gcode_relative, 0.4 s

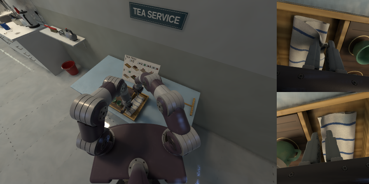R 526 11 92, 5 7 -100, -52 -85 -9, 16. L 370 110 70, 5 8 -100, 52 85 10, 16. Base. Head 0 57. Camera 13 1 913, 54 0 -84, 0 -100 0

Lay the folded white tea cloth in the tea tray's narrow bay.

T1 G91 G1 X-6.4 Y-10.4 Z67.2 A-2.8 B1.7 C-0.9 S21.6
T2 G91 G1 X-2.9 Y-5.2 Z45.1 A-2.2 B1.3 C0.0 S16.3
